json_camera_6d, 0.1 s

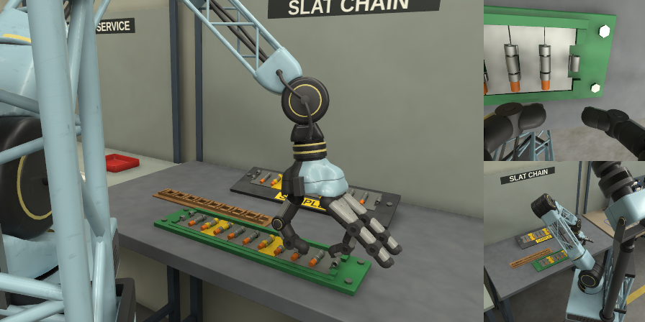R 142 170 673, 11 99 8, 82 -4 -57, 38, tips 0 -32 158, 30 125 157, 0 29 160, -30 124 157. Camera 394, 2 -96 -26
{"arm": {"position": [0.142, 0.170, 0.673], "rotation": [0.562, -0.131, 0.817, 0.820, -0.041, -0.571], "gripper": 0.038, "thumb": [0.000, -0.032, 0.158], "index": [0.030, 0.125, 0.157], "middle": [0.000, 0.029, 0.160], "ring": [-0.030, 0.124, 0.157]}}

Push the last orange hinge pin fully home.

{"arm": {"position": [0.136, 0.121, 0.676], "rotation": [0.561, -0.137, 0.816, 0.822, -0.025, -0.569], "gripper": 0.058, "thumb": [0.000, -0.043, 0.168], "index": [0.030, 0.125, 0.157], "middle": [0.000, 0.041, 0.170], "ring": [-0.030, 0.124, 0.157]}}
